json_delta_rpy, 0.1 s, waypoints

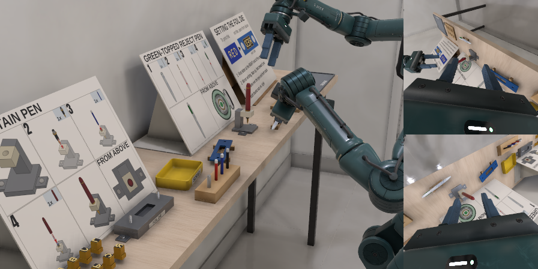R 529 -125 218, 11 53 -84, 20 82 54, 48. L 421 125 149, 28 -81 -52, 33 59 -74, 56. Camera 145 1498 579, 32 -88 -34, -94 -34 0

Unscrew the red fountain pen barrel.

{"right": {"position": {"x": 38.7, "y": 35.5, "z": -10.0}, "rotation": {"roll": -17.7, "pitch": 5.3, "yaw": -7.7}}, "left": {"position": {"x": 2.7, "y": -26.7, "z": -10.9}, "rotation": {"roll": 19.1, "pitch": -22.1, "yaw": -21.7}}}
